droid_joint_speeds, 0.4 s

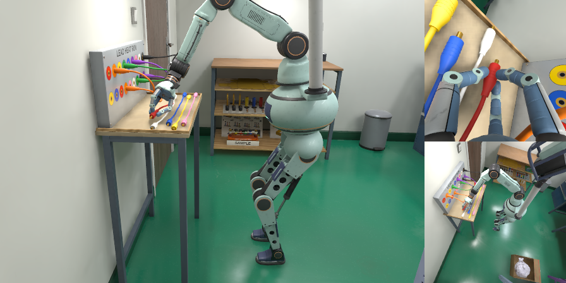R joints -6 46 101 -81 -41 94, 570 230 869, 35 70 -62, 92 -12 38, 16, tips 0 -21 146, 9 4 143, -14 9 146. Torso joints 284. Base. Camera 273 1530 1245, 4 -93 -36, -100 -4 1

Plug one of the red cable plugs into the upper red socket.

[-0.01, -0.03, 0.07, 0.05, 0.00, -0.05, 1.00, 0.000, 0.011, -0.006, -0.011, -0.007, -0.008, 0.010, -0.008, -0.009, 0.000, 0.000, 0.000, 0.000]
